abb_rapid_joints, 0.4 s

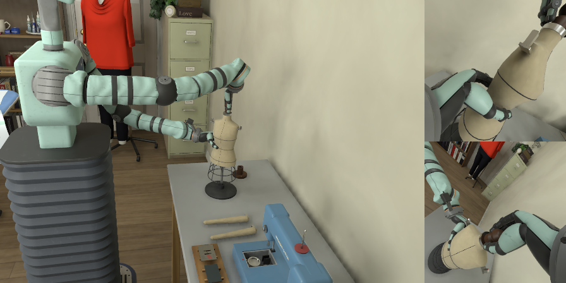R joints 84 20 -49 35 123 -90 -26, 610 -28 380, 0 0 -100, 20 98 0, 22, tips 13 22 105, 18 57 106, 3 56 106. L joints 31 5 -26 64 38 -6 68, 604 -21 219, 36 -92 -17, -93 -37 0, 57, tips 12 -5 104, 18 -74 105, 4 -74 105. Torso joints 403. Base. Camera 236 -1281 860, 22 87 -43, 97 -22 6
T_ROB_R: MoveAbsJ [84.0,20.2,-48.9,35.1,122.9,-89.7,-26.0], vmax, fine, tool0;
T_ROB_R: g_MoveTo 21.9;
T_ROB_R: Set_thumb [12.5,21.9,104.9];
T_ROB_R: Set_index [18.1,56.6,105.8];
T_ROB_R: Set_middle [3.0,56.2,105.7];
T_ROB_L: MoveAbsJ [31.0,5.2,-26.0,63.6,37.6,-6.4,67.7], vmax, fine, tool0;
T_ROB_L: g_MoveTo 56.9;
T_ROB_L: Set_thumb [12.5,-4.6,104.4];
T_ROB_L: Set_index [17.5,-74.0,105.5];
T_ROB_L: Set_middle [3.7,-74.2,105.0];
Set_torso [403.4];
Set_base [0.0,0.0,0.0];

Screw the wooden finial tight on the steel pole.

T_ROB_R: MoveAbsJ [84.2,20.0,-48.8,34.6,123.2,-90.2,-26.4], vmax, fine, tool0;
T_ROB_R: g_MoveTo 1.2;
T_ROB_R: Set_thumb [12.5,26.5,104.9];
T_ROB_R: Set_index [17.8,50.9,105.3];
T_ROB_R: Set_middle [3.0,48.0,105.2];
T_ROB_L: MoveAbsJ [31.0,5.2,-25.9,63.7,37.6,-6.5,67.7], vmax, fine, tool0;
T_ROB_L: g_MoveTo 41.7;
T_ROB_L: Set_thumb [14.2,-22.5,103.4];
T_ROB_L: Set_index [17.5,-61.4,105.1];
T_ROB_L: Set_middle [3.7,-67.2,104.2];
